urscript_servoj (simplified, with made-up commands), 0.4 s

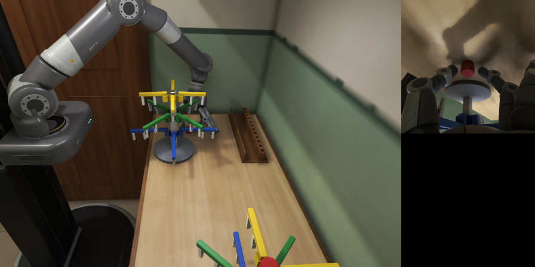R joints -30 47 2 87 -33 76 46, 542 244 42, -17 -30 -94, 88 -47 -1, 42, tips 0 -34 176, 30 122 159, 0 31 178, -30 125 157. Torso joints 724. Base. Camera 512 -699 675, 7 81 -58, 100 -6 4
servoj([-0.5294, 0.8179, 0.0355, 1.5187, -0.5838, 1.3226, 0.7984])
rq_move(184)
set_thumb([0.000, -0.034, 0.176])
set_index([0.030, 0.122, 0.159])
set_middle([0.000, 0.031, 0.178])
set_ring([-0.030, 0.125, 0.157])
set_torso([0.724])
set_base([0.000, 0.000, 0.0000])

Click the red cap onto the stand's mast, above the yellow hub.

servoj([-0.5300, 0.8189, 0.0356, 1.5244, -0.5810, 1.3103, 0.8048])
rq_move(188)
set_thumb([0.000, -0.030, 0.176])
set_index([0.030, 0.126, 0.156])
set_middle([0.000, 0.027, 0.178])
set_ring([-0.030, 0.126, 0.156])
set_base([0.000, 0.000, 0.0003])
